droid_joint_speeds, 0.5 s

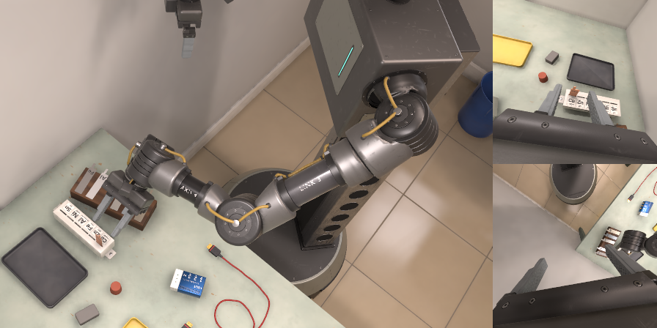R joints 138 8 -126 114 -46 33 -166, 450 -85 447, 0 0 -100, 0 100 0, 110. L joints 50 15 -62 72 -67 -89 -24, 642 224 129, 55 49 -67, 67 -74 0, 49. Torso joints 885. Camera 636 779 1436, -24 -45 -86, -97 17 18

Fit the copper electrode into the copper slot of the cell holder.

[0.00, 0.00, 0.00, -0.01, 0.00, 0.01, -0.01, 0.00, -0.38, -0.17, 0.76, 0.48, 0.09, -0.61, -0.72, 0.50, -0.001]
